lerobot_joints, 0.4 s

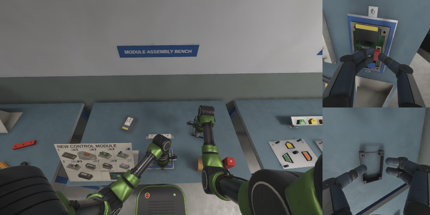R joints 6 8 88 2 -112 3, 534 -261 108, 39 -3 -92, 91 -14 39, 38, tips 0 -28 129, 12 27 131, -12 27 131. L joints -41 -4 94 22 -113 47, 315 -12 69, 15 1 -99, -99 -4 -15, 8, tips 0 13 145, 12 -11 146, -12 -13 146. Torso joints 823. Base. Camera 105 -3 968, 58 -1 -82, -2 -100 0
{"right_j1.pos": 5.8, "right_j2.pos": 7.5, "right_j3.pos": 87.7, "right_j4.pos": 2.5, "right_j5.pos": -112.0, "right_j6.pos": 2.9, "right_grip.pos": 30, "right_thumb_x.pos": 0.0, "right_thumb_y.pos": -27.9, "right_thumb_z.pos": 129.5, "right_index_x.pos": 11.5, "right_index_y.pos": 27.0, "right_index_z.pos": 130.9, "right_middle_x.pos": -11.5, "right_middle_y.pos": 27.2, "right_middle_z.pos": 130.9, "left_j1.pos": -40.6, "left_j2.pos": -3.9, "left_j3.pos": 94.0, "left_j4.pos": 22.5, "left_j5.pos": -112.5, "left_j6.pos": 47.5, "left_grip.pos": 6, "left_thumb_x.pos": 0.0, "left_thumb_y.pos": 12.6, "left_thumb_z.pos": 145.0, "left_index_x.pos": 11.5, "left_index_y.pos": -11.4, "left_index_z.pos": 146.4, "left_middle_x.pos": -11.5, "left_middle_y.pos": -12.9, "left_middle_z.pos": 145.8, "t1.pos": 822.8, "forward.pos": 0.0, "left.pos": 0.0, "turn_left.pos": 0.0}

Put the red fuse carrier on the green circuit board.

{"right_j1.pos": 5.8, "right_j2.pos": 7.5, "right_j3.pos": 87.7, "right_j4.pos": 2.5, "right_j5.pos": -112.0, "right_j6.pos": 2.9, "right_grip.pos": 30, "right_thumb_x.pos": 0.0, "right_thumb_y.pos": -27.9, "right_thumb_z.pos": 129.5, "right_index_x.pos": 11.5, "right_index_y.pos": 26.9, "right_index_z.pos": 131.0, "right_middle_x.pos": -11.5, "right_middle_y.pos": 27.1, "right_middle_z.pos": 131.0, "left_j1.pos": -40.3, "left_j2.pos": -3.7, "left_j3.pos": 91.9, "left_j4.pos": 22.7, "left_j5.pos": -110.7, "left_j6.pos": 47.6, "left_grip.pos": 0, "left_thumb_x.pos": 0.0, "left_thumb_y.pos": 4.2, "left_thumb_z.pos": 141.8, "left_index_x.pos": 11.5, "left_index_y.pos": -5.7, "left_index_z.pos": 144.2, "left_middle_x.pos": -11.5, "left_middle_y.pos": -6.6, "left_middle_z.pos": 143.4, "t1.pos": 822.8, "forward.pos": 0.1, "left.pos": 0.1, "turn_left.pos": 0.0}
